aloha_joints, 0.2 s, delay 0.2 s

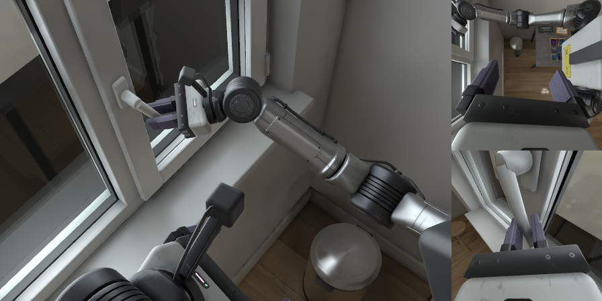R joints 60 13 -21 65 68 -48 133, 786 -126 1341, 71 68 -18, 70 -68 22, 20. L joints 109 33 -49 94 -50 94 -13, 389 93 1652, -8 -69 -72, -99 14 -3, 94. Torso joints 702. Camera 270 218 2167, 37 -38 -85, -76 -65 -4
[1.907, 0.569, -0.851, 1.641, -0.872, 1.645, -0.226, 1.00, 1.042, 0.220, -0.367, 1.134, 1.179, -0.845, 2.321, 0.21, 0.702]

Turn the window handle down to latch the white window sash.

[1.909, 0.569, -0.851, 1.637, -0.873, 1.649, -0.229, 1.00, 0.987, 0.090, -0.252, 1.067, 1.319, -0.705, 2.302, 0.00, 0.702]
